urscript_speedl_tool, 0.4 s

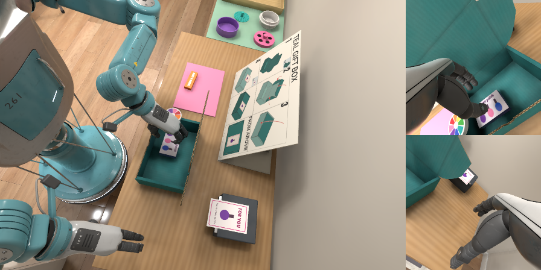R -142 543 -11, 0 100 0, 98 0 -21, 96, tips 15 -12 123, 21 106 124, 4 106 125. L -42 571 253, 0 100 1, -98 0 21, 43, tips 15 -18 124, 21 -75 125, 5 -76 125. Base. Camera 691, 10 90 42, 99 -12 0

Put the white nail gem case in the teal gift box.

speedl(in_tool([0.000, 0.000, 0.000, 0.00, 0.00, 0.00]), a=5) # right
rq_move(0) # right
set_thumb([0.000, 0.000, 0.000]) # right
set_index([0.000, 0.000, 0.000]) # right
set_middle([0.000, 0.000, 0.000]) # right
speedl(in_tool([-0.016, 0.004, 0.000, 0.00, 0.00, 0.00]), a=5) # left
rq_move(135) # left
set_thumb([-0.002, 0.003, 0.001]) # left
set_index([0.000, -0.005, 0.000]) # left
set_middle([0.000, -0.005, 0.000]) # left
set_base([0.000, 0.000, 0.000])
